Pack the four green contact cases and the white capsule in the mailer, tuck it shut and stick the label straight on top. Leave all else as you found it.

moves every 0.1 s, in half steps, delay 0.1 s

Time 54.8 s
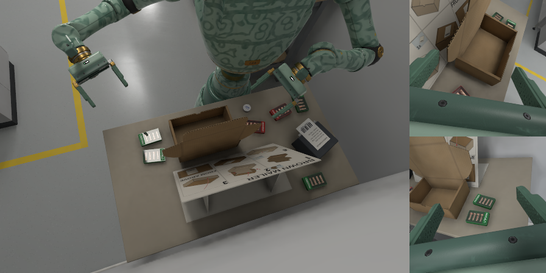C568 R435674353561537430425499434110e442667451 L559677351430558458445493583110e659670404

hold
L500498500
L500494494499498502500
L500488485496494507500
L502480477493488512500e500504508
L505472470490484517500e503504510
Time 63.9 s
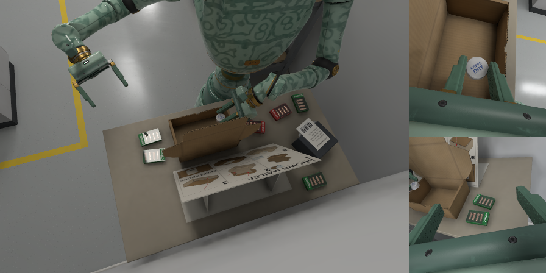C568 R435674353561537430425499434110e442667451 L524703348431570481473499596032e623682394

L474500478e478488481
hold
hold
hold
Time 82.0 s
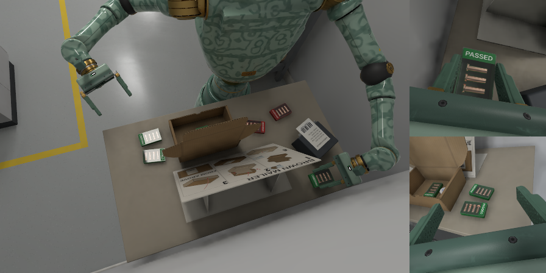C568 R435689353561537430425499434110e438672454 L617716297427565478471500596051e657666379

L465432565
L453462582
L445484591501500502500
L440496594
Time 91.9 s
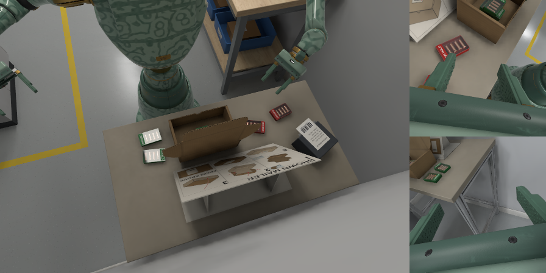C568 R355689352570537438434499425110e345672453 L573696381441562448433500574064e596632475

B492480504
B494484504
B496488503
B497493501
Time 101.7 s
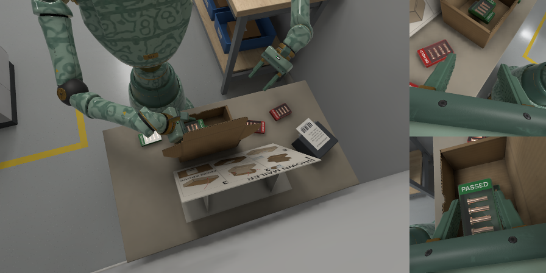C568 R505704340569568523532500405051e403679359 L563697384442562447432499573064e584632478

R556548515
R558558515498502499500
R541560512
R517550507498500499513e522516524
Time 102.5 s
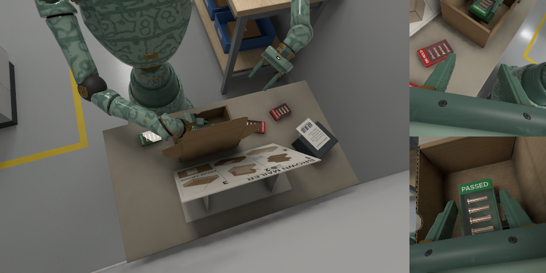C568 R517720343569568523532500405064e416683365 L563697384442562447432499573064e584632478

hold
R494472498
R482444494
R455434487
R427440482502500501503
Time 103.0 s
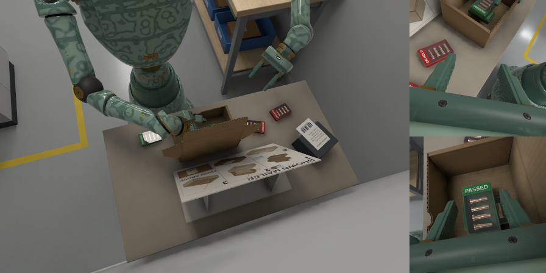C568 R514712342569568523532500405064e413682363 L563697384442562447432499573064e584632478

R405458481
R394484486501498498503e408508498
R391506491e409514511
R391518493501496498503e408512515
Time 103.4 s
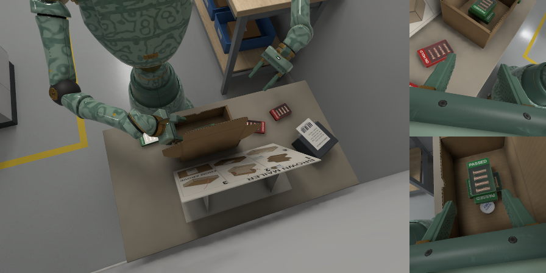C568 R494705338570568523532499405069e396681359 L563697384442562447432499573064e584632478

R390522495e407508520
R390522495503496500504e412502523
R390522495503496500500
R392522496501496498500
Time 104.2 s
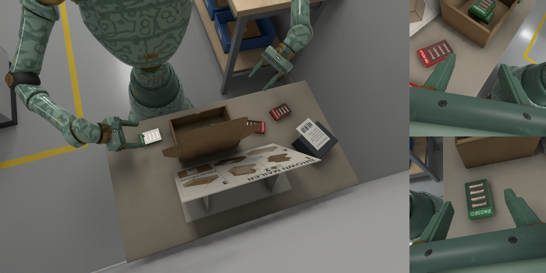C568 R452714336570567526535500406076e360681369 L563697384442562447432499573064e584632478

hold
hold
R514516508
R528534515500502500500
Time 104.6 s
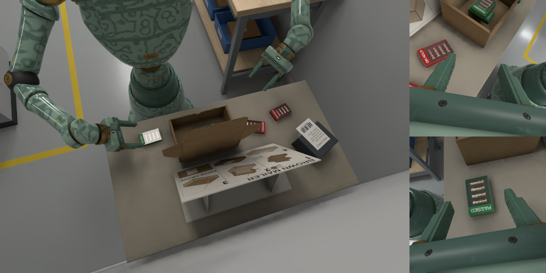C568 R452714336569567526536500407076e359681369 L563697384442562447432499573064e584632478

R536548518
R537552517
R531546512500502500500
R523538509
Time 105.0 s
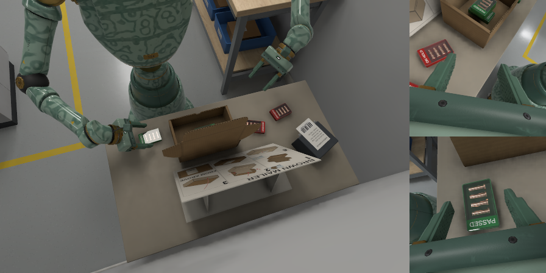C568 R460725340569567526535501406076e365685371 L563697384442562447432499573064e584632478

R511522505
hold
hold
R499498502500500500460
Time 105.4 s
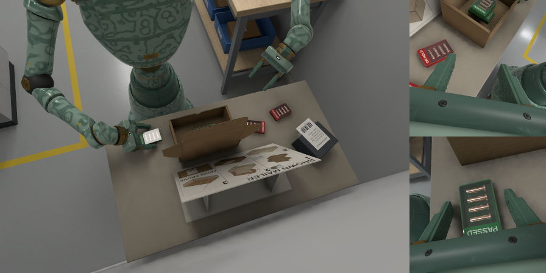C568 R462729340570567526534500406076e367688372 L563697384442562447432499573064e584632478

R499498502500500500460
R500498500500500500460
R500500500500500500490
R500500500500500500490
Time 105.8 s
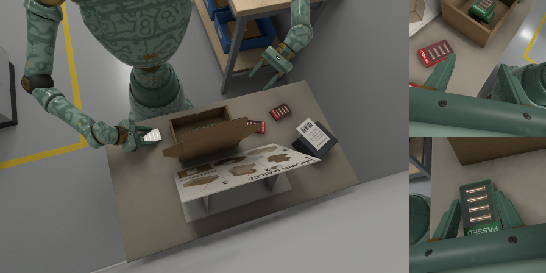C568 R462729340569567526534500406051e367688372 L563697384442562447432499573064e584632478

R499500502500500500490
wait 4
R494470498e494496498
R494440495
R511418495
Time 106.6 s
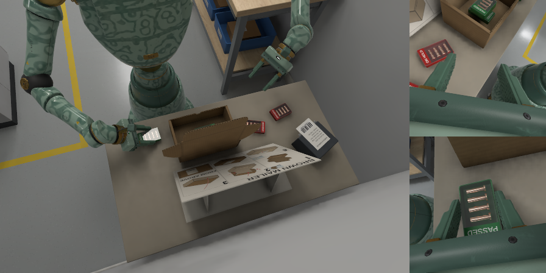C568 R461724340570567526534500406051e367688372 L563697384442562447432499573064e584632478

R536408498
R566420501500502500500
R588442501
R603460500500502497500
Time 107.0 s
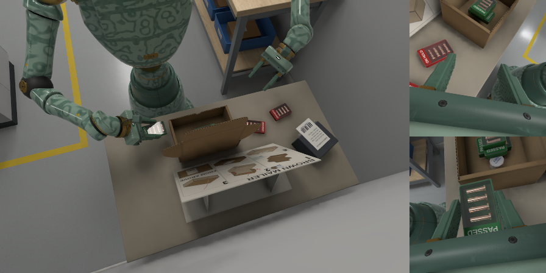C568 R471708340569568525534501406051e371683365 L563697384442562447432499573064e584632478

R608476501e596500480
R609488499498502499500e600498488
R606494500e597492491
R592498499498504499500
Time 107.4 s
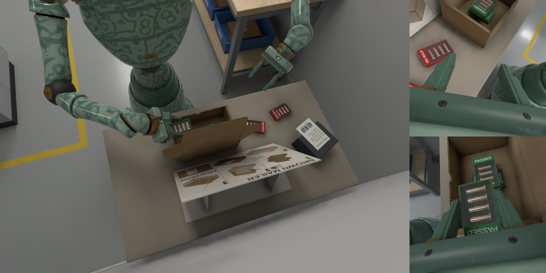C568 R495703340570567525533501406051e391682360 L563697384442562447432499573064e584632478

R572500500
R540500499
hold
hold
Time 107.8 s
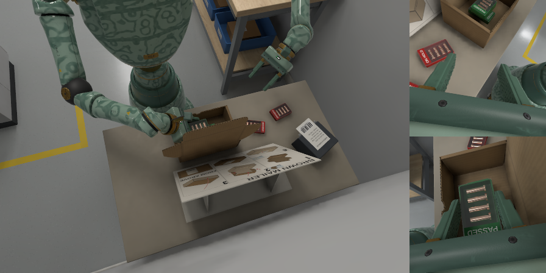C568 R508703340570567524532500405051e405679359 L563697384442562447432499573064e584632478

R497500500500500500500
R502502501
R515510506
R531520512
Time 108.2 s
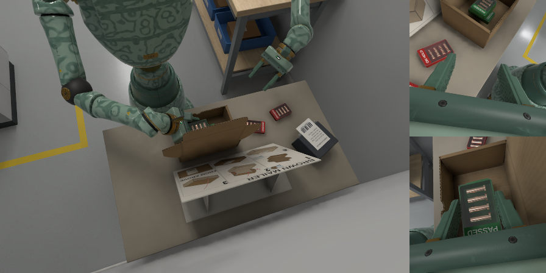C568 R508703340571567523531500405051e406680360 L563697384442562447432499573064e584632478

R541536515
R542546513
R527544510
R511538505500500500513
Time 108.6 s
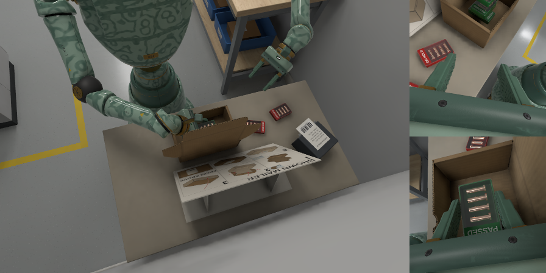C568 R517712343570567524532501405051e413681363 L563697384442562447432499573064e584632478

R500522500
R498506499
hold
R499500502
hold
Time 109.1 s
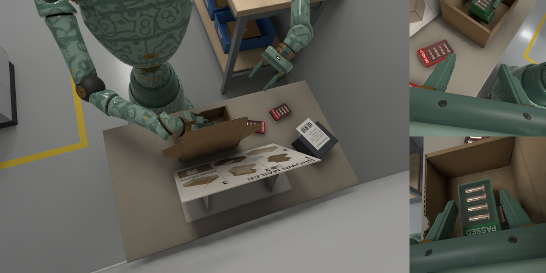C568 R517716343570567524532501405064e415682364 L563697384442562447432499573064e584632478

hold
hold
R496476499 L495484479500506500497
R486454495 L491468454501512498500
R462444488e464494482 L487454432500516497494
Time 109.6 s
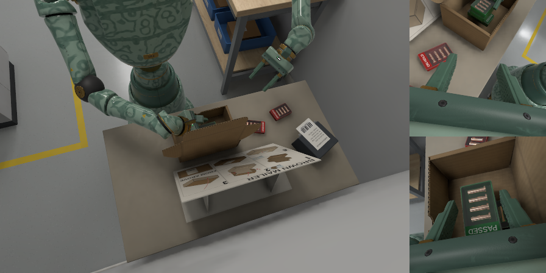C568 R517712343570567524532500405064e414682364 L562694381440561448434499575061e584633477

R438446480500500497500e444498482 L484444420500520497489
R423456474501500496500e429500486 L483442417500520497500
R414464473503500492500 L483440414501520496494
R409470472504500491500 L484440412501520496500
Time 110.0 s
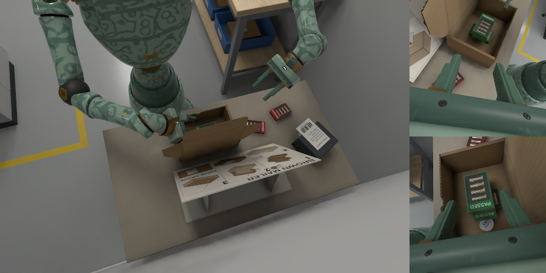C568 R503702339572565523531499405064e403681360 L559683364434562458446500584044e585646462

R411472470504500488497 L484440412500522497495
R411474470504498488497 L483440414500522497500
R412474469504498488500 L482442418500520497496
R415470464505500486492e443494508 L486450431500516497500
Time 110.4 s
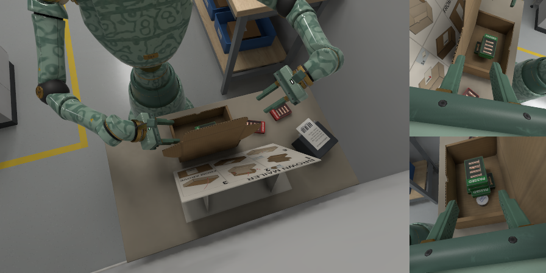C568 R484696332577559525531499405061e386681359 L556670345429564470461500592035e581648435

R422466461504500488479e455490505 L490462446500514497500
R442468461503498490500 L495480472
R463472466503498492500 L499494492
R484482481502500497500
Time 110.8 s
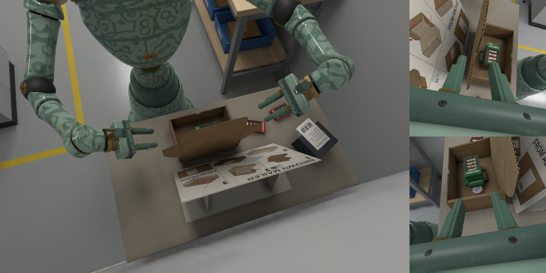C568 R469689323582551527532499405040e376678360 L554663335428565476469501595035e574641417

hold
hold
R499500502
R501500498 L497502500
R507500480 L481514499
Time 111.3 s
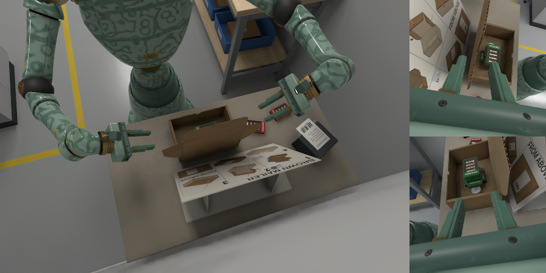C568 R468688321582550527531499405040e375677359 L554663335428565475468501595035e574641417

R513498458 L462528495
R519498435 L449540488
R526498423 L444546485499500502500
R536498430 L447544484
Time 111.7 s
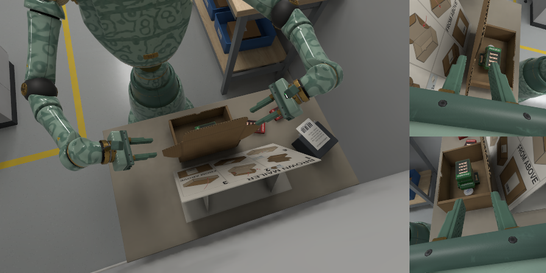C568 R471688313582550527532499405040e382672354 L547669333428565475468501595035e574645417

R547498445 L451540487
R550500475 L455536487
R546500501 L463532490
R528498505 L476518495
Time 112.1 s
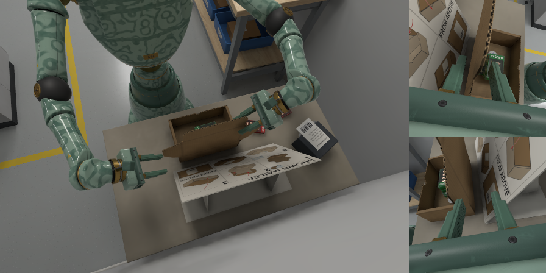C568 R480688301582550528532500405040e398663349 L536678330427564475468501595035e571651415

L491504499
hold
L500500500500500500465
R499500502
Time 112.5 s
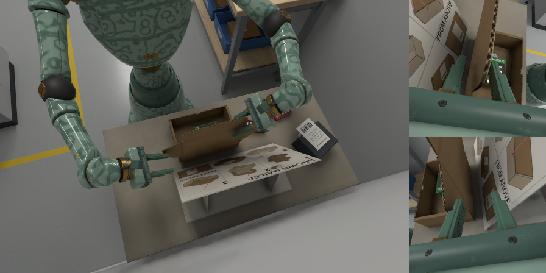C568 R484687302582550527532499405040e400663349 L533681329427564475468501595035e570653414

L500498503
hold
hold
hold
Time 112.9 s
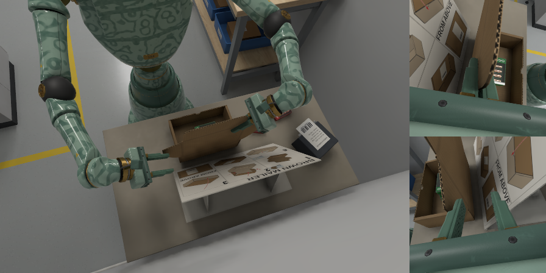C568 R484688302582550527531499405040e400663349 L533681329427564475469501595002e570653414

hold
hold
L499496502
hold
L499496502
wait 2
R495498521500500500510
R494500540500500500528
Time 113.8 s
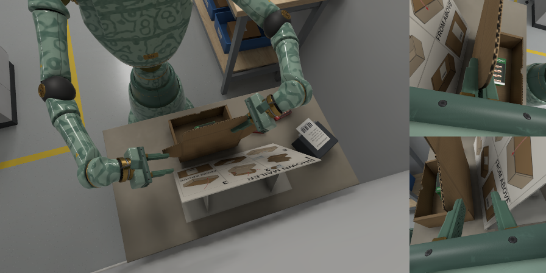C568 R484688302582550527531499405040e400663349 L533681329428564475469501595002e570653414

R505500548
R522498545e494532515
R537498541
R546500535500500500496
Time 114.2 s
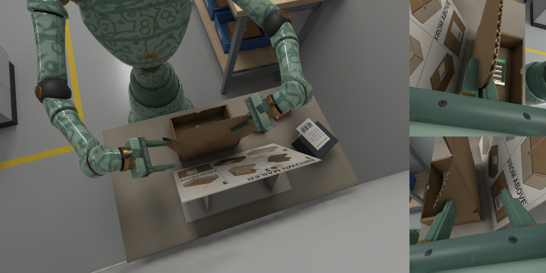C568 R484688311582550526531499405068e394670352 L533681329427565477470500595002e570653414

R549500528
R549500521498500499492
R547502517
R542502513
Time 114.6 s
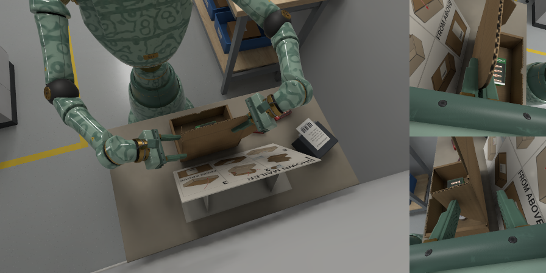C568 R494688317582550527532499405056e399672353 L533681329428565476469501595002e570653414

R526500509
R509500504
hold
R500500500501500498460
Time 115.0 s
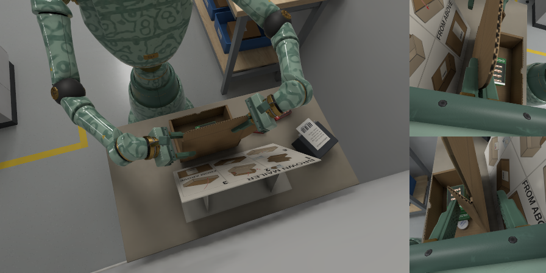C568 R500688319582550527532499405056e403672354 L533681329428565475468501595002e570653414

R500500500500500500460
R500498500500502500460
R497498500500502500483
R497498500500500500500
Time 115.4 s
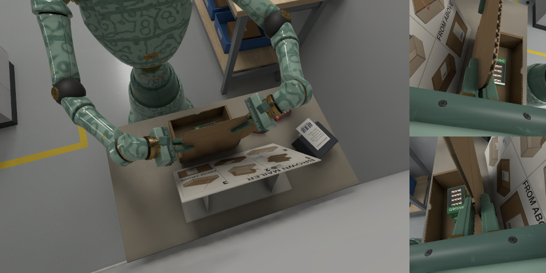C568 R500688319582550527532499405008e403672354 L533680329428564475468501595002e570653415

hold
hold
hold
L500498503500500500540
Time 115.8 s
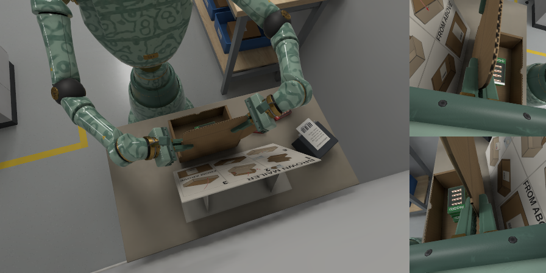C568 R500688319582550528533499405006e403672354 L533680329427564475469501595002e570653414

L500498503500500500540
R500498500 L499498502500500500533
hold
hold
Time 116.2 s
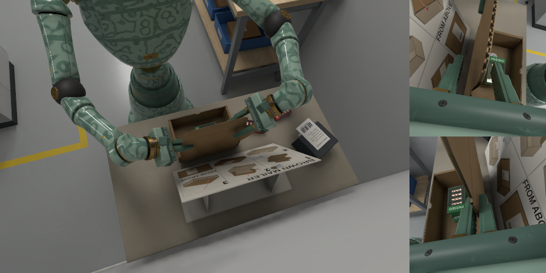C568 R500689319582550527532499405006e403672354 L533680329427564475469501595050e570653415

hold
L513502507
L536508516498500503500
L561516524498500506500
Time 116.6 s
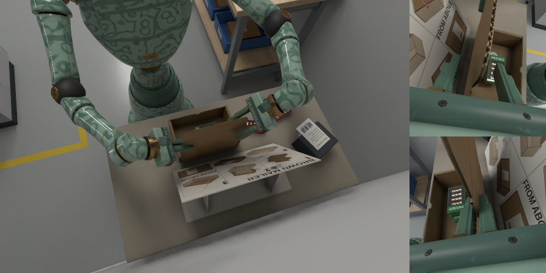C568 R500689319582550527532499405006e403672354 L535681330427564475469501595050e570653415

L581522531499498509500
L578524536497498510500
L560524543497500508500
L529520545
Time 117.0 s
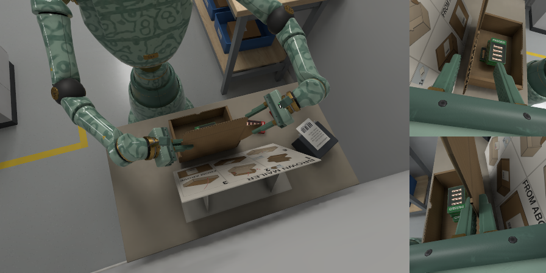C568 R500689319582550527532499405006e403672354 L551686337424558473467501595050e574654421

L499512546499500502500
L477506545
L465504542
L457500533
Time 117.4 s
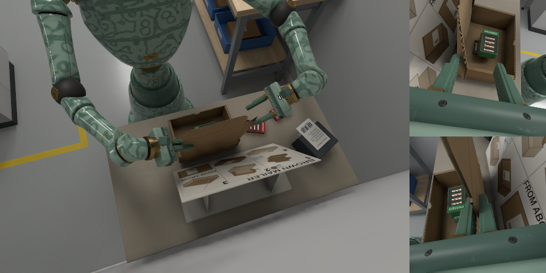C568 R500689319582550528533499406006e404672354 L550688346423557472467502594051e578656431

L449500523
L449500510
L450498498
L461498492
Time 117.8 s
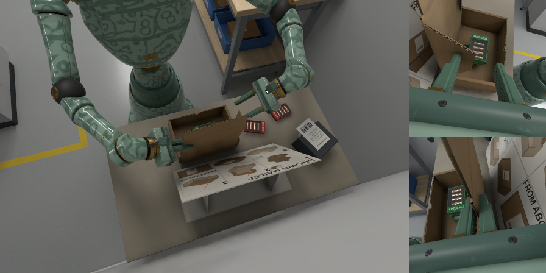C568 R500689319582550528533499405006e404671353 L540688350423558472467502594050e579658437

hold
L494500501
hold
hold
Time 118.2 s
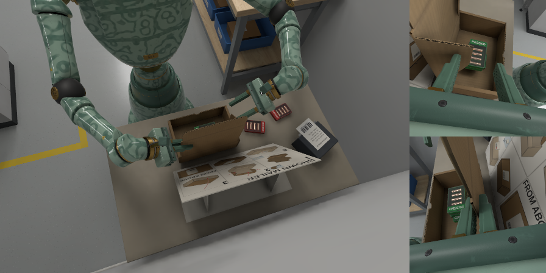C568 R500689319582550528533499405006e403672354 L537688349423558472467501594050e578659436

R499500509491502496500 L496502509
R496500516483502493500 L494506515
R495500521477502491500 L492510521
R495502524474502491500 L491512523
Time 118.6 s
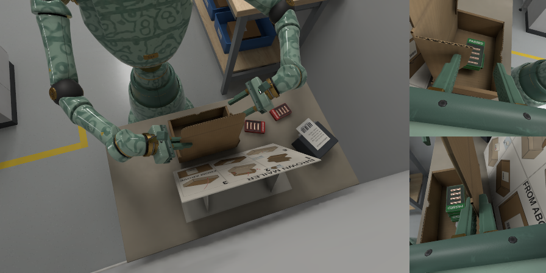C568 R499689321584550523532490406006e400674355 L536689351423558472467502594050e579660438

R494504525473500490500 L491516523
R493506527469500488500e471540531 L491518523
R493508527468500487500 L491520523
R493510527468500487500 L491522523
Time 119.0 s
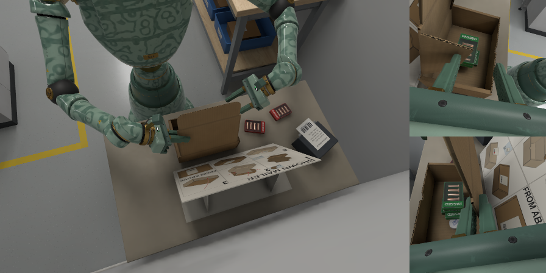C568 R497690326587548511530467410006e393682360 L534693355423557472467502594050e580660443

R493514527468498487500 L492522521
R493514527468498487500 L492522519
R494514525471500489500 L493522517
R495514521475500490500 L497516515500500500497
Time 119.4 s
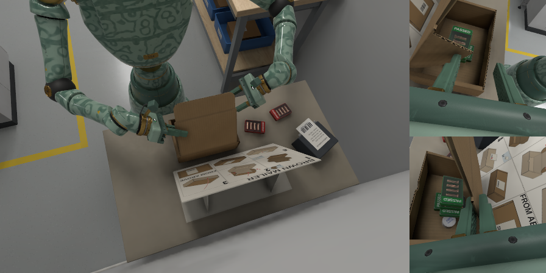C568 R495693331591541500526443422006e387689367 L532698360423558472467502594050e580661447

R497516518477498491500 L515494513
R497514515480498493500 L536466508501498498478
R497510510488500496500 L542438496503492495500
R499504504497500498500 L536418484504486491481
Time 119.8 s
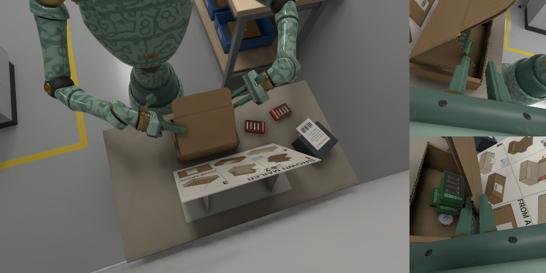C568 R495696334593536494523430432006e383693372 L537695362424559472465501594025e581660450

L510414473505482489500
L477420466507480487495
L441446470505482489500
L414470475505488493500
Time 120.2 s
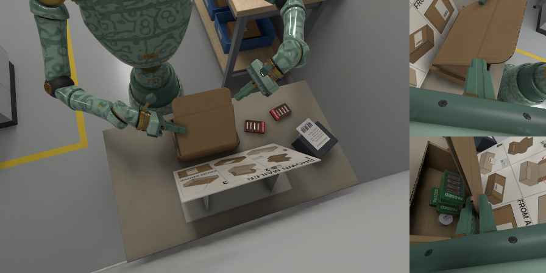C568 R495696334593535494523430433006e382694373 L536677356434566465453500588000e583653447

L402486479502490497500
L401492480500492497500
L400492482500494497500
L402492482502494497500
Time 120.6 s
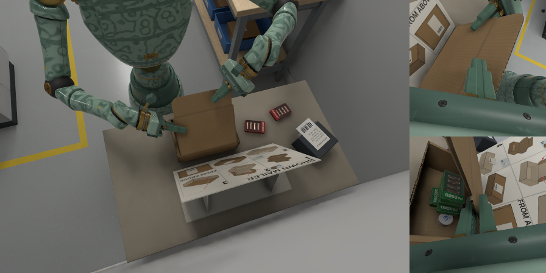C568 R495696334593535494523430433006e383694373 L515675351438569462447500585000e580655436

L417494485502494497500
L437496489501494498500
L466498496
hold
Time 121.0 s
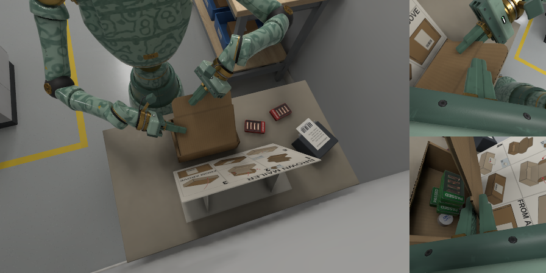C568 R495696334593535494523430433006e383694373 L499674347441571461444500583000e574656424

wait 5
L500500500
hold
hold
R499500502498500499500 L497510510500502500500
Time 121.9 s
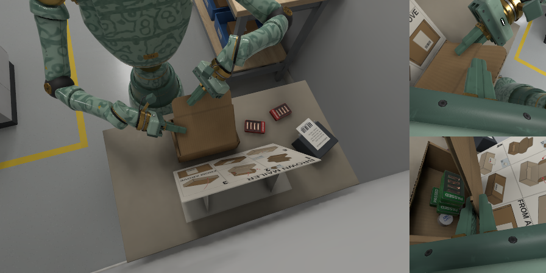C568 R495696334593535494523430432006e382694373 L498674347441571461444500583000e574657423

L495522521499502502500
R499502502497500498500 L496528526495496506500
R498504503495500497500 L495532528493488510500
R498504503492500497500 L491540530492484511500
